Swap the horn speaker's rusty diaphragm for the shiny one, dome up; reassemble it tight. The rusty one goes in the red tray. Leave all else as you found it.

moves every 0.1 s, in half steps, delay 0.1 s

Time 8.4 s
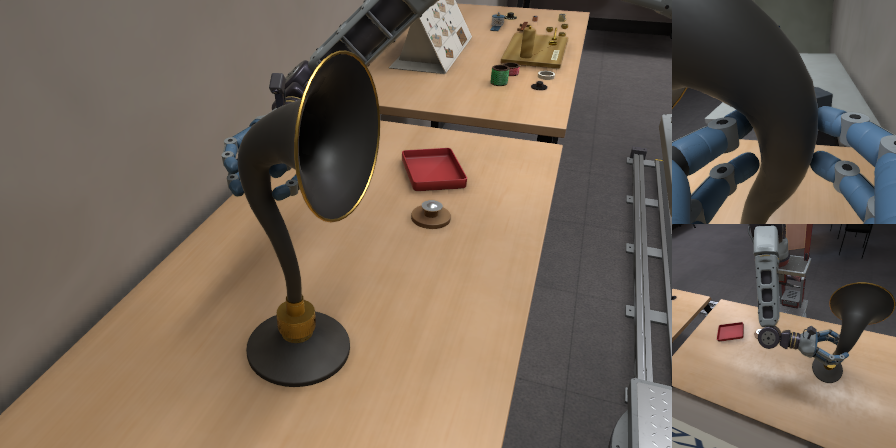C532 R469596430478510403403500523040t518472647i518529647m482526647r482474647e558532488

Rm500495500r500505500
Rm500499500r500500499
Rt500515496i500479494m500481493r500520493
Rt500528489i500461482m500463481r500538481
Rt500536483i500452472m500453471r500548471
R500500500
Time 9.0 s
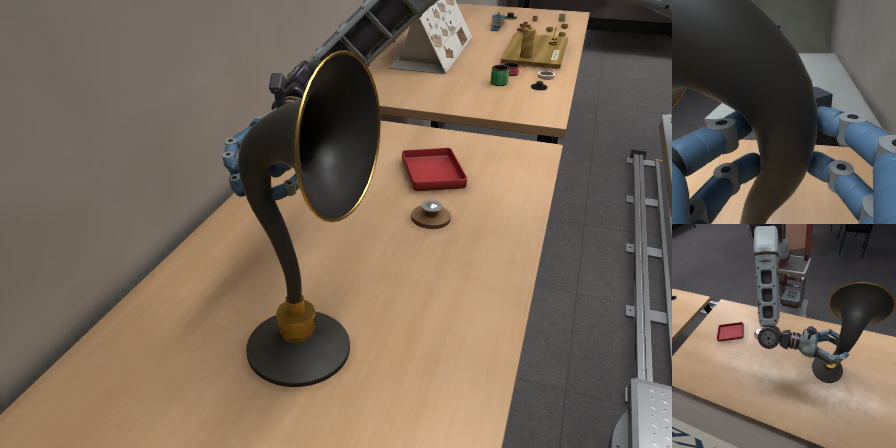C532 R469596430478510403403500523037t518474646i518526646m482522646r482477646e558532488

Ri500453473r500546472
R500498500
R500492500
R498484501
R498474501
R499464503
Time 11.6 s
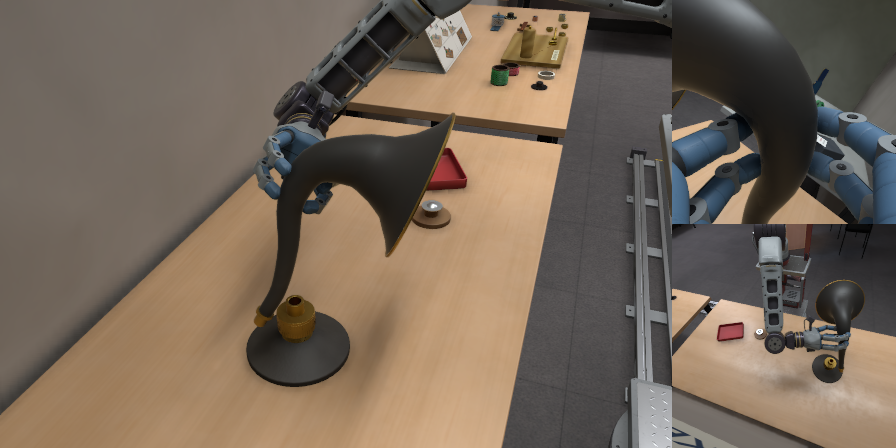C532 R484597424503499400415448498036t518474646i518526646m482522646r482477645e556538486

R534526487496484531500
R533526485496482531500
R533526485498482530500
R533526485498484530500
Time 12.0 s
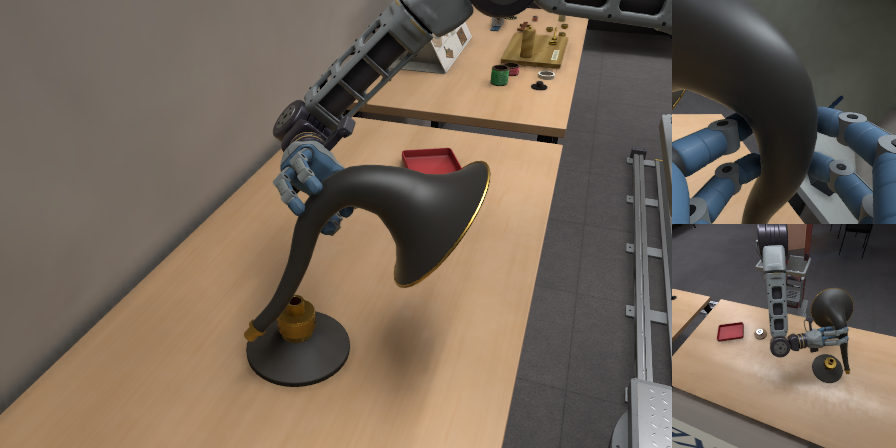C532 R491603421516499401431428490036t518474646i518526646m482522646r482477645e555543483

R531526486497484533500
R531526486497482533500
R533526485496482531500
R533524485496484531500
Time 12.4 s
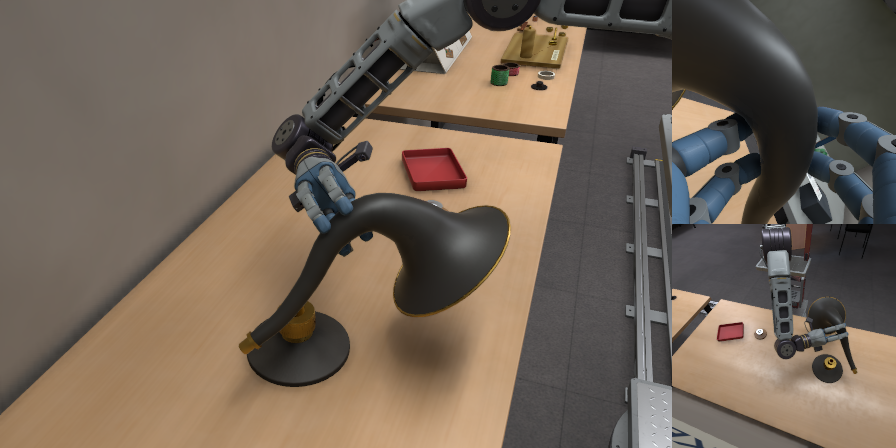C532 R498609418528503404453413484036t518474646i518526646m482522646r482477645e554547481

R533526485498484530500
R534526487499484532500
R533526485499484532500
R533524485497482533500
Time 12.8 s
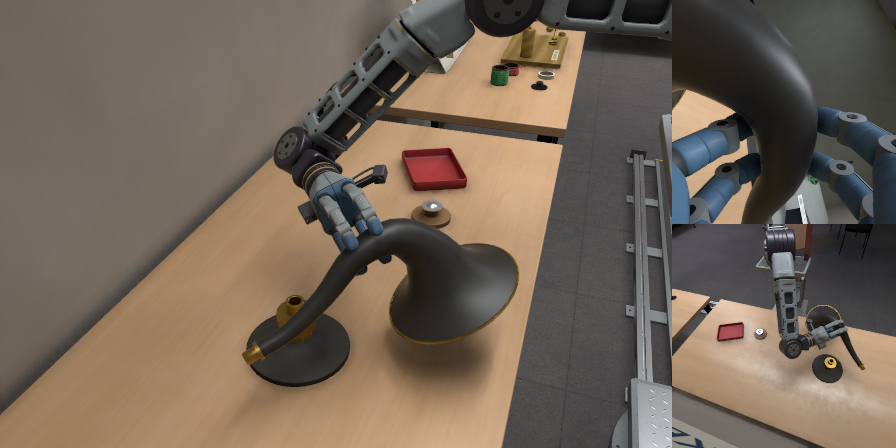C532 R506615415538509408478404482036t518474646i518526646m482522646r482477645e554548478

R533524485496482531500
R531524486498484530500i499453473m499455472r499545473
R533524485499484532500
R533524485497484533500i499453473m499455472r499545473
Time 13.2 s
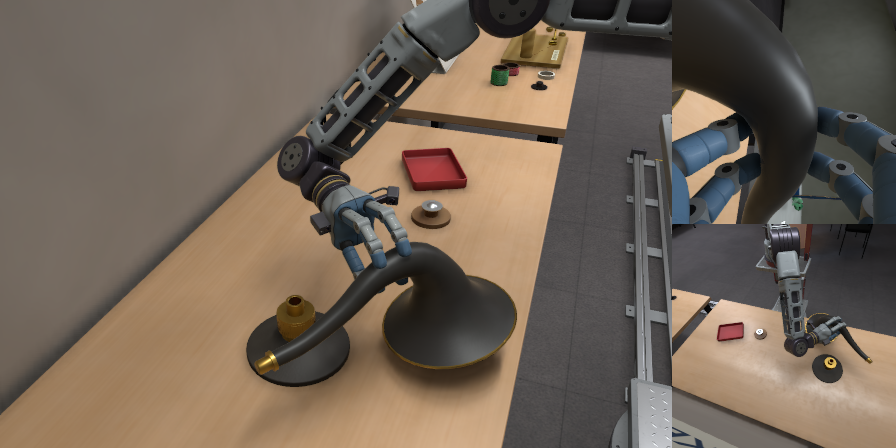C532 R513621412546517413504402483036t518474646i518526646m482522646r482477645e554548474

R528528488497486529500i499453473m499455472r499545473
R520534492499488521500i499453473m499455472r499545473
R515536494499492512500i499453474m499455473r499545474
R505534497i499453474m499455473r499545474
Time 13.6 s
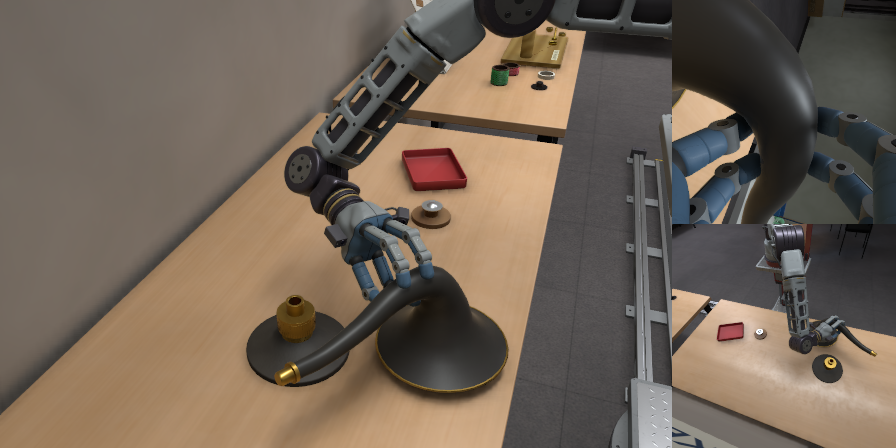C532 R519628410550525417524404486036t518474646i518526646m482522646r482477645e555547470

R500522500i499453473m499455472r499545473
R500508500502500499500i499453473m499455472r499545473
Ri499453473m499454472r499545473
Ri499453473m499455472r499545473
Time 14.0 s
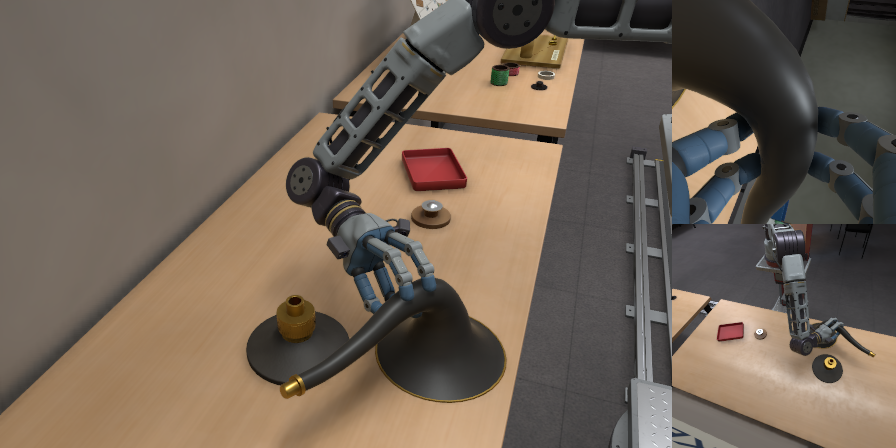C532 R519632410551525418525404486036t518474645i518526646m482522646r482477645e554550470

R500502500t501530486i499456477m499458476r499542477
Rt501526490i498462483m499462481r499538481
Rt501510500i499482497m499482497r499517497
R500502500t501483506i499513506m499516506r499483506
Rt500460503i500539503m500543503r500456503
Rt500459500i500543499m500543500r500458501
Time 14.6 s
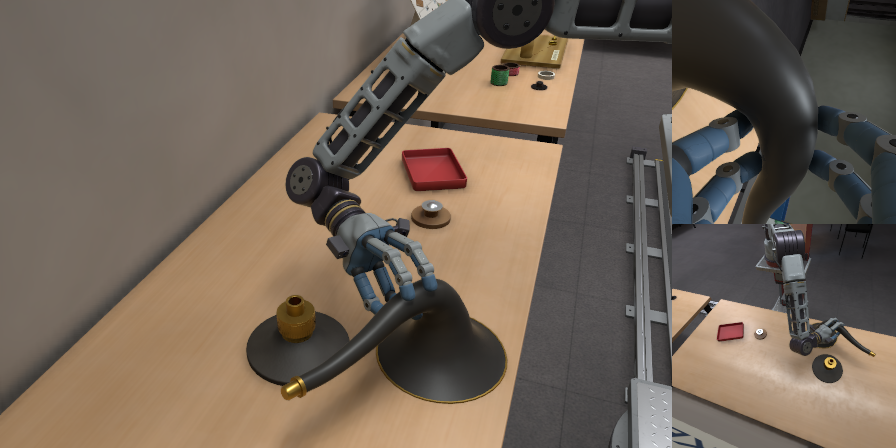C532 R519632410550525417525404486047t519468650i518531650m482528650r482472649e554550470

Rt500470496i500536495m500534496r500467496
Rt500486496m500519495r500481495
Rt500492498r500489497
Rt500496499
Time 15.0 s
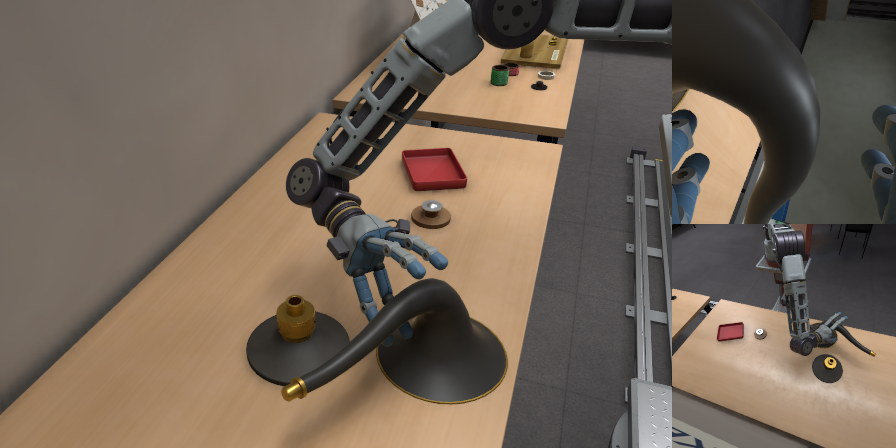C532 R519632410550525417525404486126t518429647i518572647m482570648r482430648e554550470

Rt500499500i500499500m500501500r500499500
R495498507t500513500i500496500m500496500r500504500
R488494520i500492500m500492500r500508500
R480490535t500511500i500491500m500490500r500510500
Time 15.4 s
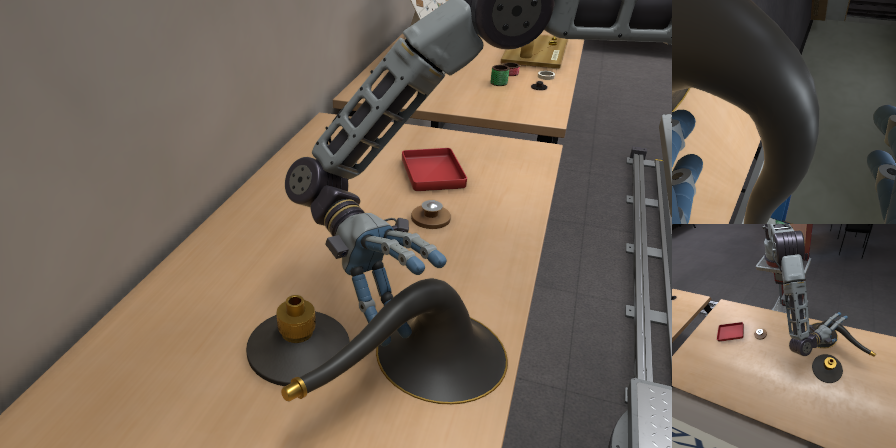C532 R518632411551525417525404486121t518433647i518570647m482570647r482429647e554550470

R473486548t500507500i500490500m500490500r500510500
R472486546507506501500t500505500i500490500m500489500r500511500
R481490532518514500500t500504500i500489500m500489500r500510500
R484494517526520498500t500504500i500489500m500489500r500510500
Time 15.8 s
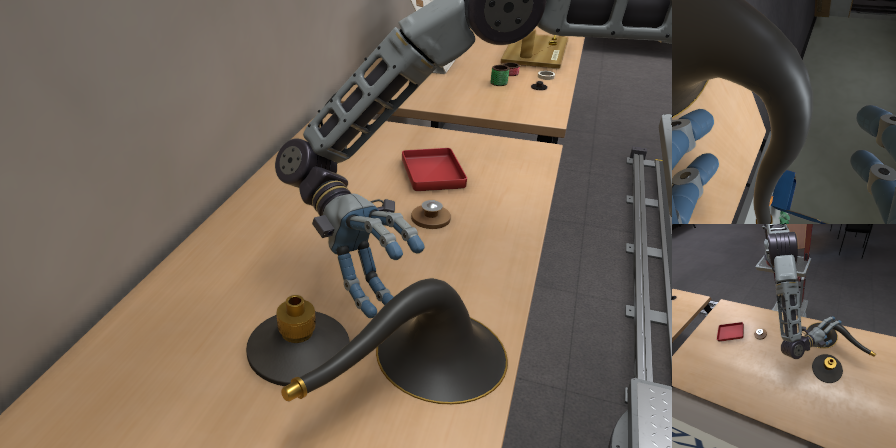C532 R513630420548529417525405482099t518443647i518558647m482558647r482442647e554551476

R480500508529522496500t500505500i500489500m500489500r500510500
R477504503529524496500t500506500i500489497m500489497r500511499
R476506501530524498500t500507499i500488492m500489492r500511494
R476506501530524498500t500508499m500493494r500511490
